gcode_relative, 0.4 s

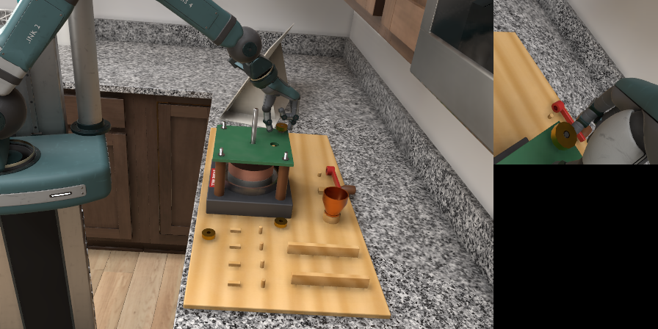R 28 616 1090, 0 0 -100, -3 100 0, 22, tips 16 22 125, 16 76 126, 7 44 74. Base. Camera 981 179 1556, -82 31 -49, 31 95 8

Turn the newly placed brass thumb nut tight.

G91 G1 X-12.6 Y27.0 Z-0.4 A0.0 B0.2 C1.1 S19.7
M100 (base) 0.3 0.0 -0.1
